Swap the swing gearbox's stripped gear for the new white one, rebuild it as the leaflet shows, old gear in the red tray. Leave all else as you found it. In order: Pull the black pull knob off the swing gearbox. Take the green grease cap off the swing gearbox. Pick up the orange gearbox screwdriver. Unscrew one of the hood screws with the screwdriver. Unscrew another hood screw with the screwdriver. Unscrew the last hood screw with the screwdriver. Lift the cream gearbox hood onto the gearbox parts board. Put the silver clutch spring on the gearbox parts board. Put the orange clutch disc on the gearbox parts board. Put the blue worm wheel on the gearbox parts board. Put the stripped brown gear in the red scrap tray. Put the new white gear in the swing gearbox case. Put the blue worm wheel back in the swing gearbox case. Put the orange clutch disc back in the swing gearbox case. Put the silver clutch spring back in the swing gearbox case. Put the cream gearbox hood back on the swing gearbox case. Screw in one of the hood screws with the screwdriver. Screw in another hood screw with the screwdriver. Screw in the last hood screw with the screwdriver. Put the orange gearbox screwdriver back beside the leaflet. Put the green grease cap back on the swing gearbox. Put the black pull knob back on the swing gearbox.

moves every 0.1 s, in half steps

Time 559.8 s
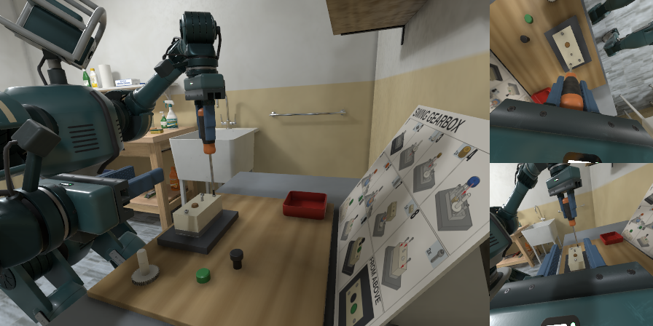C515 R459531341538500593593501462046e365519288 L477528385498600500441499581029e457473457

L502510496500384500500e482480494
L502508498500398500500e484482495
L500500498500460500500e492492497
L500492500500530500500
L500488502500578500500
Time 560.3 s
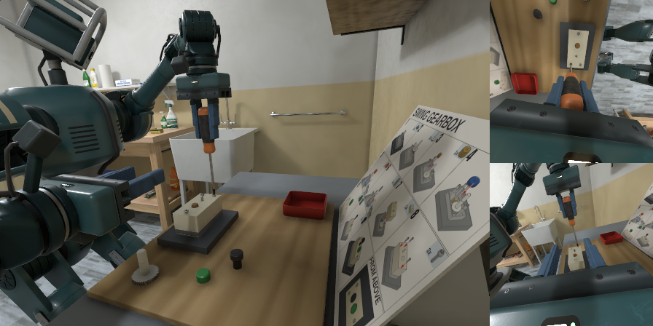C515 R459531340538500593593501462046e365519288 L478527385498600499419499558029e454470456

L498490504500602500500e516516505
L498496502500610500500e514516503
L500498502500612500500
L502500502500612500500e516520501
L502500502500612500500
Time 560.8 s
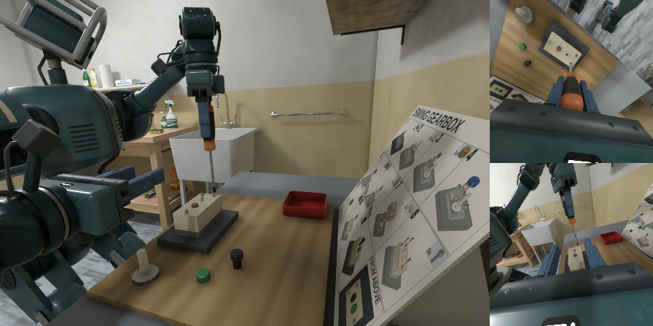C515 R459531340538500593593501462046e365519288 L478526386498600501511500599029e459475458

L500500502500612500500e512518501
L500500504500612500500
L502500502500612500500e510518501
L502500502502612500500
L502500500500614500500e508516499
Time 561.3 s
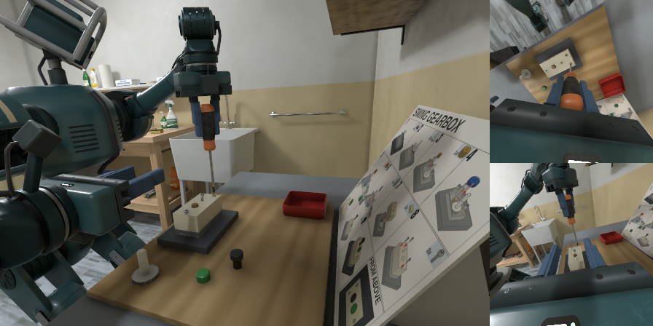C515 R459531340538500593593501462046e365519288 L478526386499600502593500538029e462481458

L502500500500614500500
L502500500500612500500
L502500498500612500500e506514501
L502500498500612500500
L502500498500614498500
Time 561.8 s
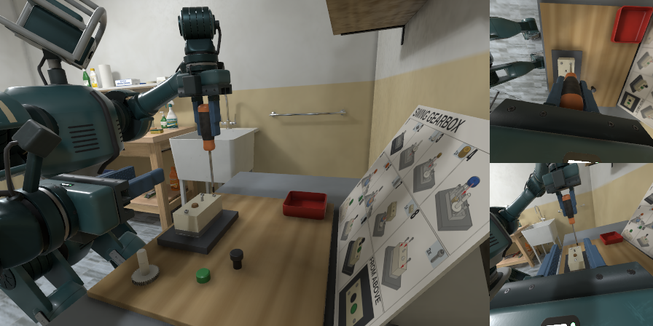C515 R459531340538500593593501462046e365519288 L478526386501600501577500436029e464485458

L502502498498614500500e506514502
L500500498500612500500
L500498498500612500500
L500500498500614500500e506512499
L500502498498614500500
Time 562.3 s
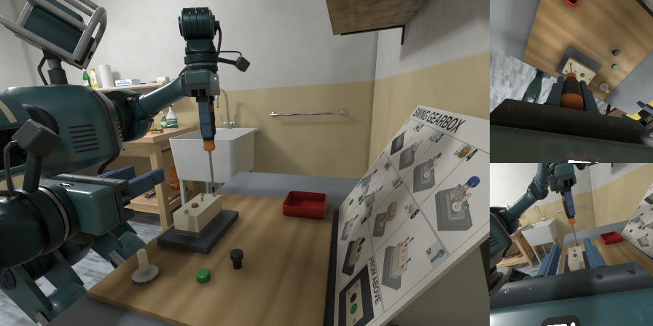C515 R459531340538500593593501462046e365519288 L479526385501600499480500402029e466489457

L498506498498608500500
L498512498500578500500e504512500
L500516498500544500500
L500512500500520500500
hold
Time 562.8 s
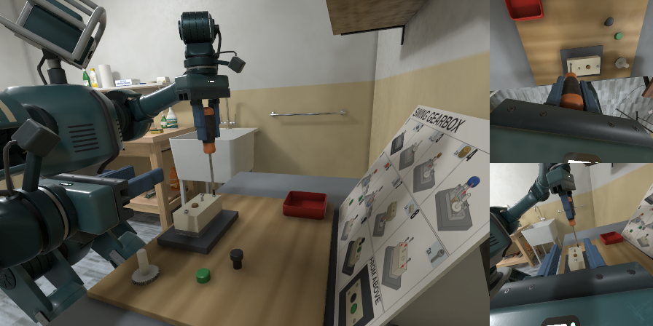C515 R459531341538500593593501462046e365519288 L478527385501600498434499425029e467492458

hold
L502510500500452502500
L502510500500404502500e498494502
L502510502500390502500e498490502
L500508502500388500500e498490502
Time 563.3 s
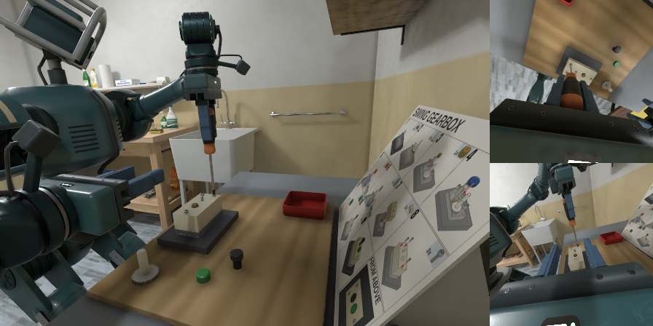C515 R459531341538500593593501462046e365519288 L479528386501600499494499400029e466490458

L500508502500386500500e496488502
L500508500500386502500e496488500
L500508500500386502500e496488500
L498508500500386500500e496490502
L498508500500386500500e494488501
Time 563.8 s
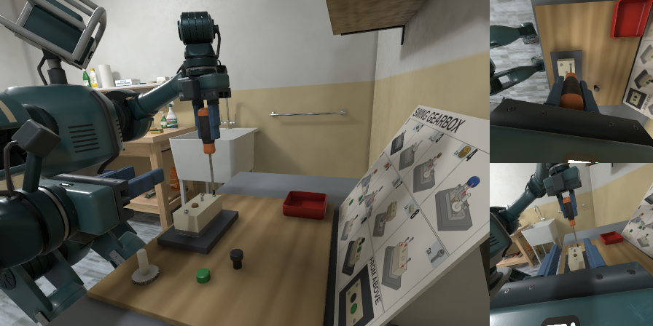C515 R459531341538500593593501462046e365519288 L478528386501600501585500447029e465486458

L498508500500386500500e494486501
L498508500500386500500e494488501
L498508498500386500500e494488501
L500508498500386500500e492486501
L500508498498386500500e492484501
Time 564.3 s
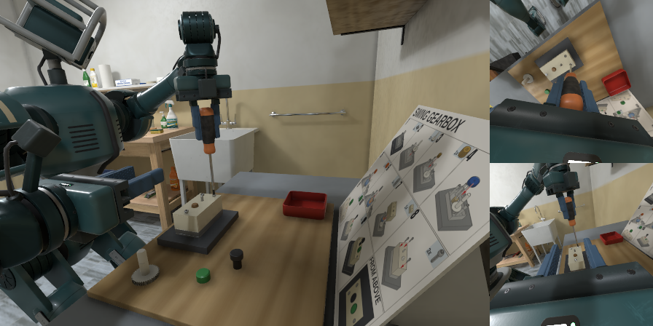C515 R459531341538500593593501462046e365519288 L478528386499600502588500548029e463482458

L498508498498386500500e492484501
L498508496500386500500e492484499
L500508496500386500500e492484499
L500508496500388500500e490484499
L500508496500388500500e488482499
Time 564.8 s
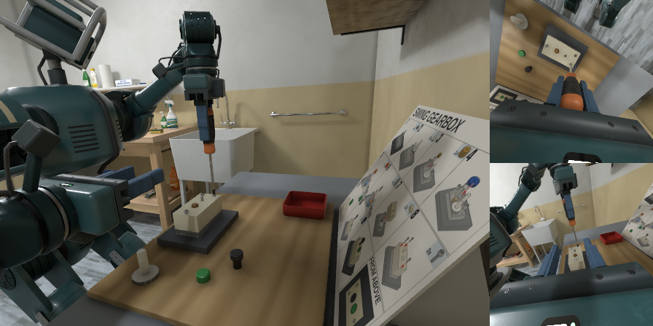C515 R459531341538500593593501462046e365519288 L477528386498600501501499600029e460477458

L500508496500386500500e486480499
L502508496500386500500e486480497
L502508496500386500500e486480497
L502508496500386500500e484480497
L502506498500398500500e482480494
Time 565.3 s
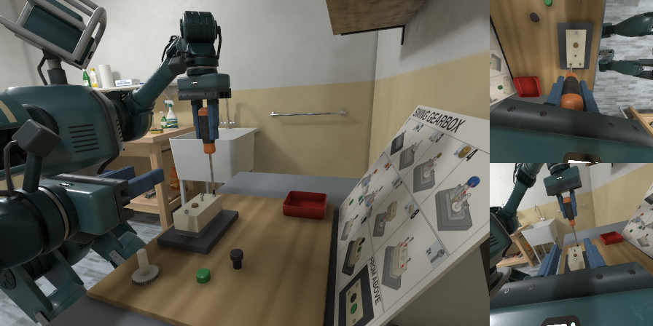C515 R459531341538500593593501462046e365519288 L478528385498600499413499550029e456471457

L500500498500460500500
L498492500500530500500
L498488502500578500500
L500490502500600500500e516518503
L500496502500610500500e514516501
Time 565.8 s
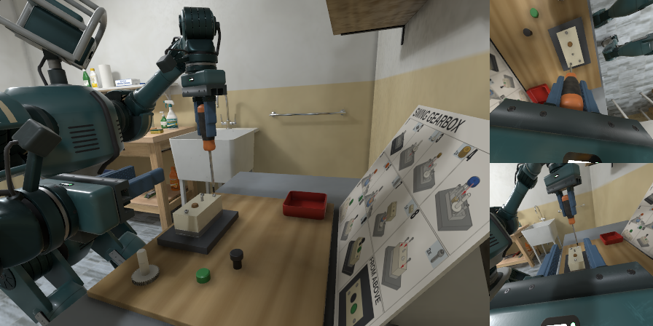C515 R459531340538500593593501462046e365519288 L477526385498600500448499585029e457473457

L500498502500612500500
L500498502500614500500
L502500504500612500500e512518501
L502500504500612500500
L500500502500612500500
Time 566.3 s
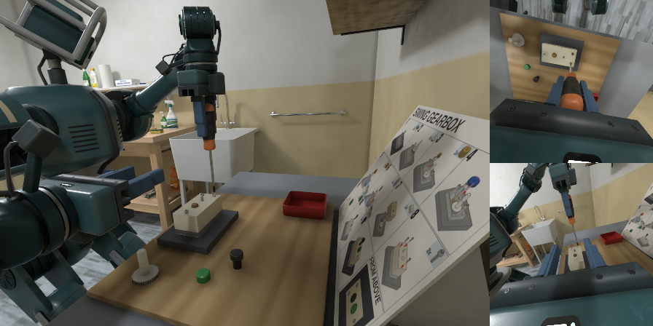C515 R459531340538500593593501462046e365519288 L478526386499600501551500586029e460478458

L502500502500614500500e508516499
L502500502500614500500
L502500500500614500500
L502500500500612500500e508514499
L502500500500612500500
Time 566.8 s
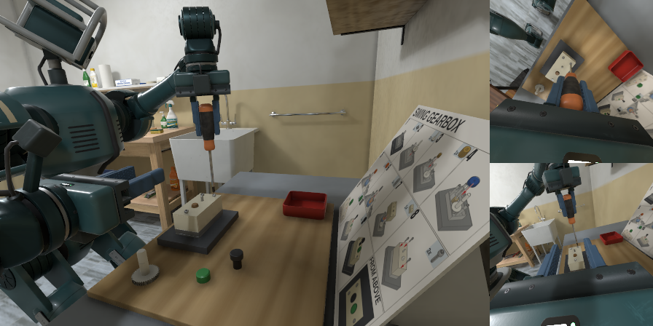C515 R459531340538500593593501462046e365519288 L478525386500600502600500496029e463483458

L502500498500612498500e506512501
L502500498500612500500
L502500498500612500500
L502500498500614500500e504512500
L502500498500614500500
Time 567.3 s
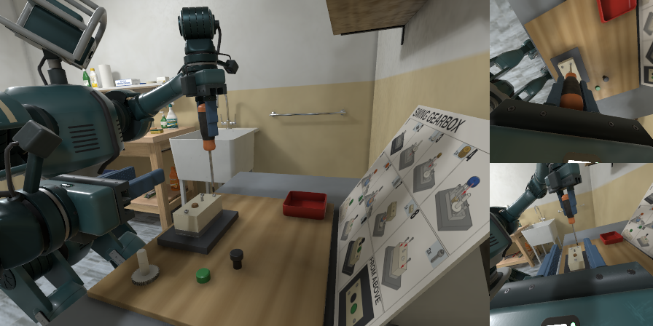C515 R459532340538500593593501462046e365519288 L479526386501600501543500410029e465487458

L500500498498612500500
L500500498498612500500e506512501
L498502498500614500500
L498504496500608500500
L498512498500578500500e504510500
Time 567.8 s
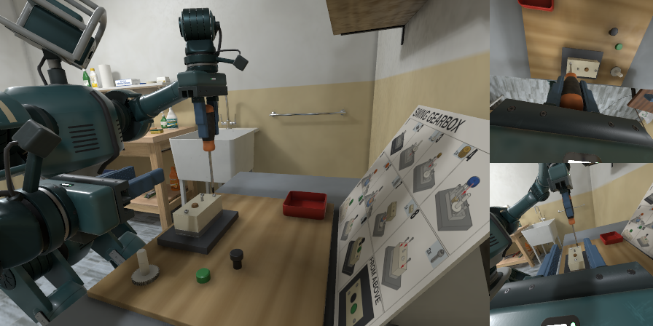C515 R459531340538500593593501462046e365519288 L479526385500600499445499416029e466492457

L500518500500546500500
L500512500500520500500
hold
hold
hold
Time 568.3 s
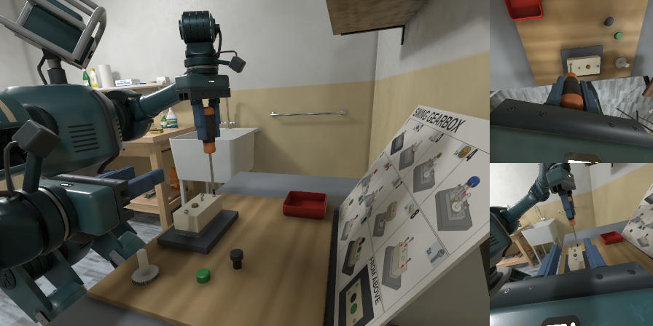C515 R459531340538500593593501462046e365519288 L479527385501600499434499425029e467492457

L500510500500452500500
L502510502500406500500
L502510502500390502500e498490504
L502508502500388502500e496486504
L500508502500386502500e496488502
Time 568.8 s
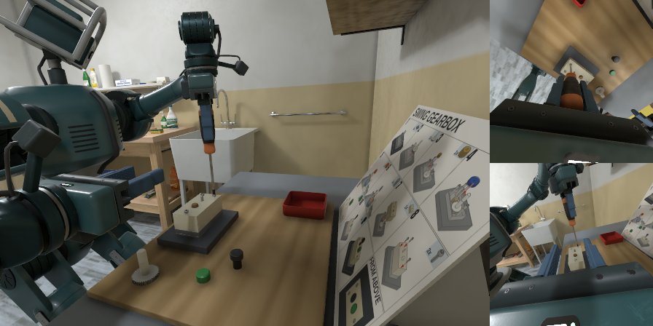C515 R459531341538500593593501462046e365519288 L479528386502600500514499401029e466490458

L500508502500386502500e496488502
L500508502500386502500
L498508500500386500500
L498508500500386500500e496488500
L498508500500388500500e494486501
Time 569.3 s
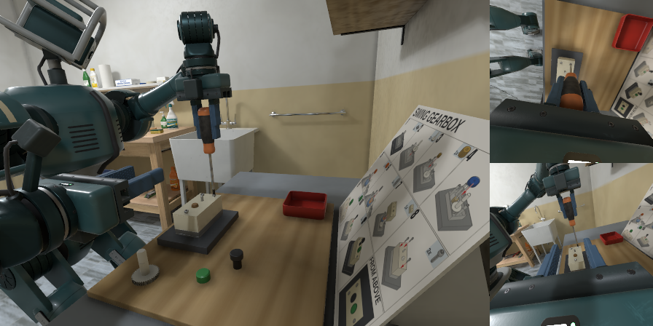C515 R459531341538500593593501462046e365519288 L478528386501600502593499464029e465486458

L500508500498386502500e496488502
L500508498500386502500e494488501
L498508498500388500500e494486499
L498508498500388500500e492484501
L498508498500386500500e492484501
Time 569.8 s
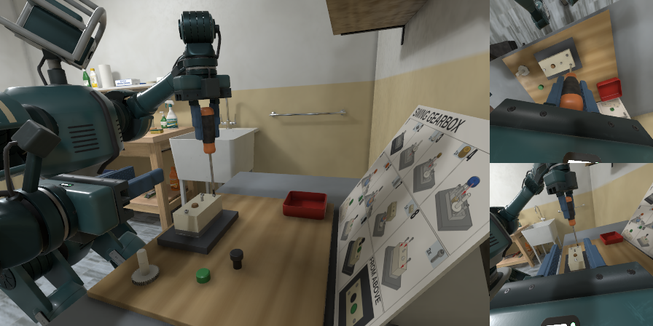C515 R459531341538500593593501462046e365519288 L478527386499600502577500564029e462482458

L498508496500386500500e492486499
L498508496500386500500e492484499
L500508496500386500500e490484499
L500508496500388500500e490484499
L500508496500386500500e488482499
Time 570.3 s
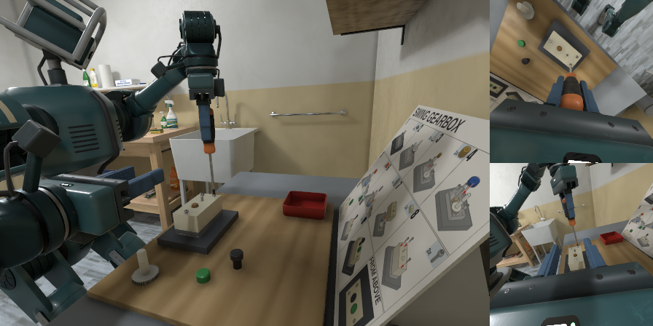C515 R459531340538500593593501462046e365519288 L477527385498600501482499598029e460477458

L502508496500386500500e488480499
L502508496500388500500e486480499
L502508498500388500500e484480497
L502508498500386500500e482480496
L502508498500386500500e482478494
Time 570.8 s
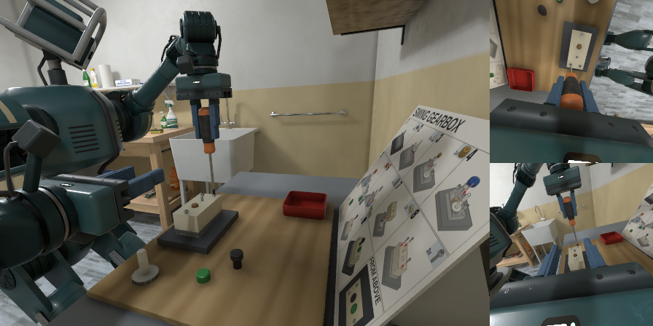C515 R459531341538500593593501462046e365519288 L478527385499600498405499532029e455471457

L502508498500394500500e483480493
L502508498500434500500
L500508498500476500500
hold
hold
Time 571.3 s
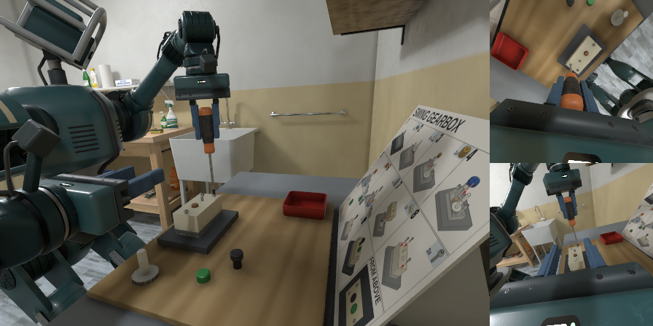C515 R459531341538500593593501462046e365519288 L478528385500600498400500493029e452468456

L500502500500506502500
L500498500500516502500
L500490500500520500500
L500486500500526500500
L498488500500560500500
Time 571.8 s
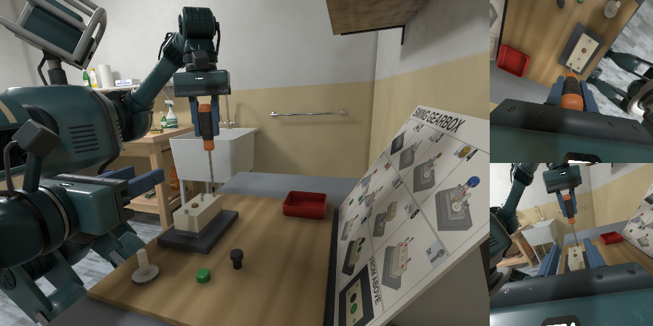C515 R459531340538500593593501462046e365519288 L478526385499600499401499515029e453469456

L498494502500594500500e514514505
L496498504500608500500
L494498503500610500500e516518505
L496498504500612500500
L494500505500612500500e516518505
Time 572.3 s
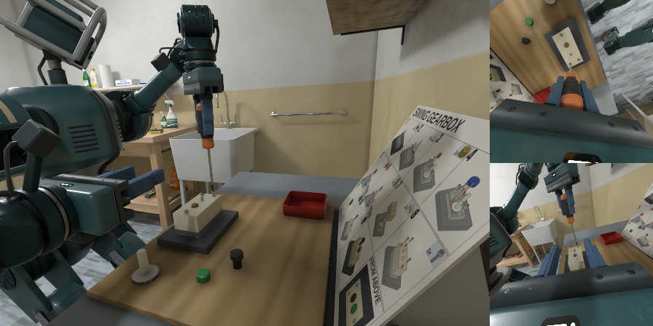C515 R459531340538500593593501462046e365519288 L476525386498600500463499593029e458474458

L494500505500612500500
L494500505500612500500e512516505
L494500505500612500500
L494500505500612500500
L496500506502612500500e510516503
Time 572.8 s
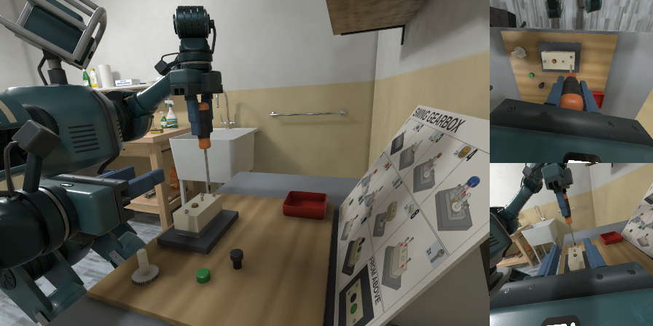C515 R459531340538500593593501462046e365519288 L475525387499600501564500577029e461479460

L496500506500612500500
L494500503500612500500
L496500504500612500500e508514505
L496500504500612500500
L494500503500612500500
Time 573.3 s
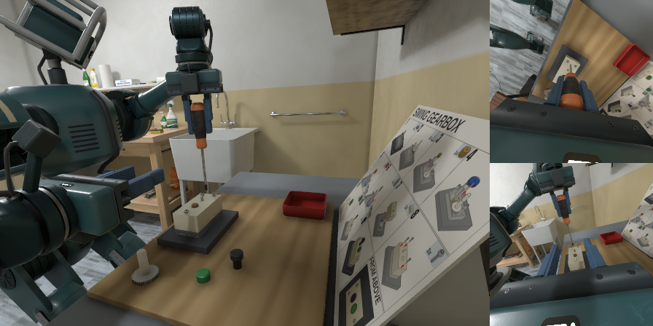C515 R459531340538500593593501462046e365519288 L473525388500600502598500481029e464483461

L494500501500612500500e506514502
L496500502500612500500
L496500502500610500500
L496500500500612500500e506514502
L496500500500612500500
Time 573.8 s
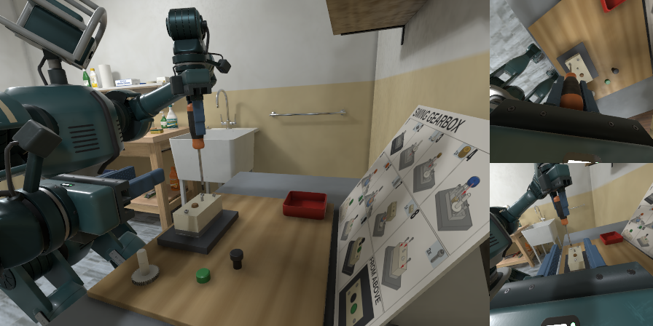C515 R459531340538500593593501462046e365519288 L472525388501600500531500405029e466488461

L494500499498612500500e499496506
L496504498498612500500
L498502498500608500500e504510500
L498502498500588500500
L498502500500564500500
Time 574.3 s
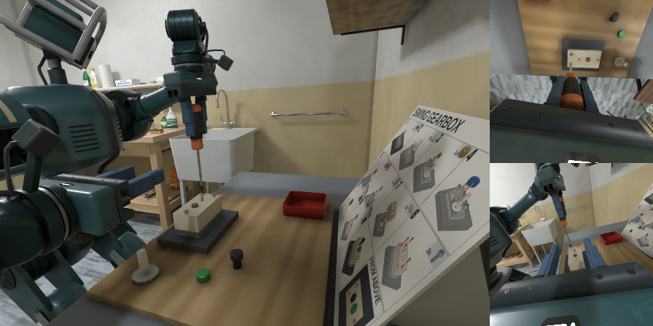C515 R459531340538500593593501462046e365519288 L471526388500600499441499419029e467490461

L498500500500534500500
hold
hold
L500500500500500500500
hold
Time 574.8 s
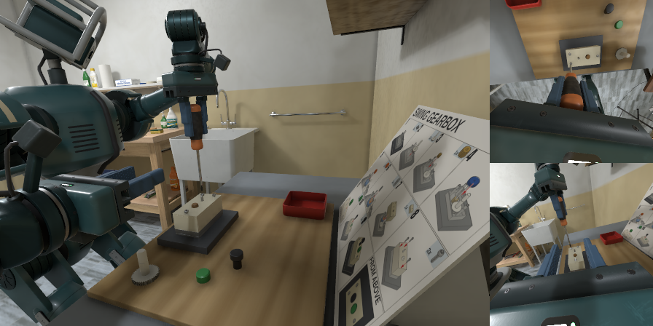C515 R459531340538500593593501462046e365519288 L471526388500600499433499425029e467491461

hold
L500506500
L500512498
L500514500
L500516500
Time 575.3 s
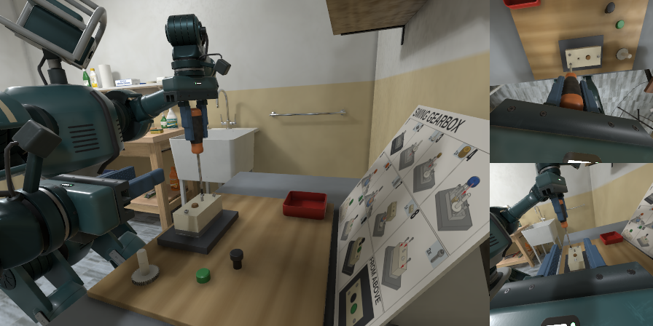C515 R459531340538500593593501462046e365519288 L471528388501600499433499425029e468492461

Le500498504
L500510500
hold
hold
L502510500500454502500
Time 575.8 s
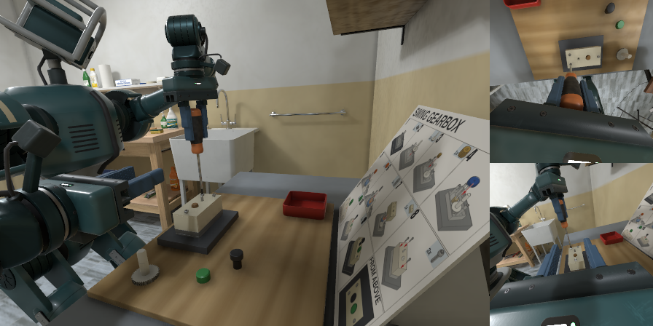C515 R459531341538500593593501462046e365519288 L471528388501600499437499422029e467491462

L502510500500406502500
L502508502502388500500e494484503
L500508502502388500500e494482503
L500508502500388500500e496486504
L500508502500388502500e494484503
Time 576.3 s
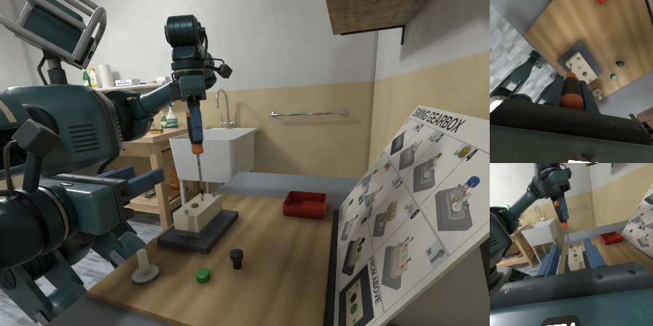C515 R459531341538500593593501462046e365519288 L471528389501600500536500407029e466487462

L500508500500388502500e492482501
L498508500500388500500e494484501
L498508500500388500500e494484501
L498508500500388500500e492482503
L498508498500388502500e490482501
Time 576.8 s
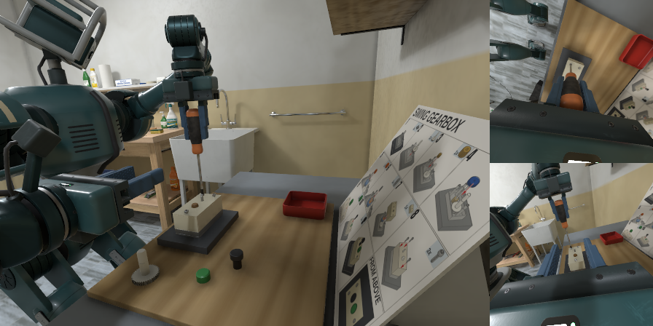C515 R459531341538500593593501462046e365519288 L471528389500600502599500486029e464482463

L498508498500386500500e490482501
L496508498500388500500e490480501
L498508498500388500500e488478501
L498508496500388500500e486478501
L498510496500388500500e486480499
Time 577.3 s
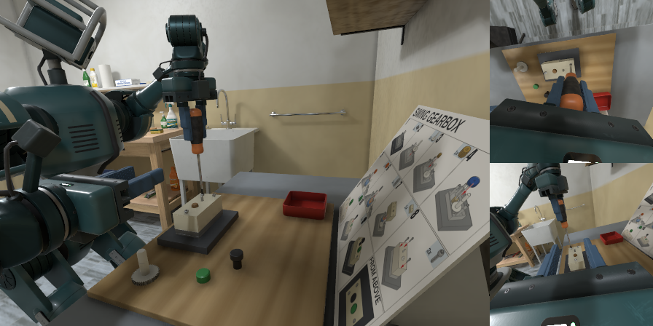C515 R459531341538500593593501462046e365519288 L470528389498600502560500580029e460476463

L498510496500388500500e486478499
L500510496500388500500e484478499
L500510496500386500500e482476496
L501510494500388500500e480476496
L501510494500388498500e478474494
